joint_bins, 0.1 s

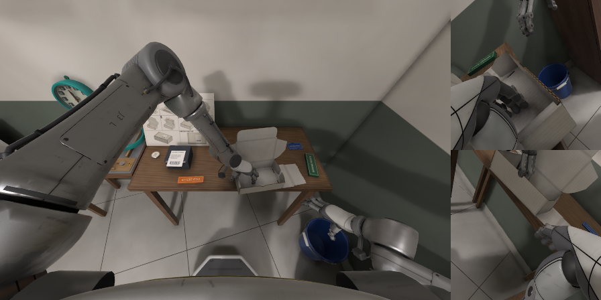R joints -35 74 -22 136 15 -33 36, 301 -386 824, -4 -3 -100, 91 42 -5, 104, tips 10 -1 134, 26 145 112, 6 147 117, -12 142 113. L joints 103 11 -131 99 143 8 -40, 506 -85 820, 1 3 -100, 0 100 3, 91, tips 10 2 134, 25 -104 135, 6 -106 135, -11 -104 132. Torso joints 783. Base. Head 0 49. Camera 129 -2 1479, 66 0 -75, 0 -100 0

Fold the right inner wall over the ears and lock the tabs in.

128 128 128 128 128 128 128 118 131 140 120 128 130 127 128 130 127 127 131 126 128 128 128 128 128 128 128 225 128 128 128 128 128 128 128 129 128 128 128 128 128 128 128 128 128 128
